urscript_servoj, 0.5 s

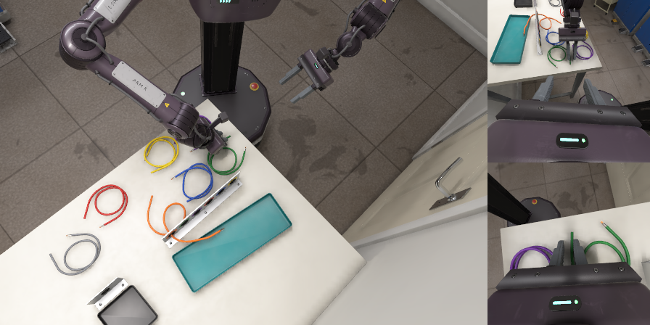R joints 92 40 -118 98 -46 26 -148, 423 -83 18, -26 48 -84, 88 48 0, 18. L joints 83 92 -92 141 -36 14 -110, 368 124 187, 25 -75 -61, -95 -32 0, 60. Torso joints 698. Camera 894 -195 1136, -31 14 -94, 17 98 9
servoj([1.5983, 0.7038, -2.0587, 1.7038, -0.8084, 0.4587, -2.5893]) # right
rq_move(214) # right
servoj([1.4490, 1.6100, -1.6031, 2.4569, -0.6236, 0.2406, -1.9259]) # left
rq_move(117) # left
set_torso([0.698])

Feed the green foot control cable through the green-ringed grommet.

servoj([1.6663, 0.5860, -2.1774, 1.4978, -0.8958, 0.6791, -2.9175]) # right
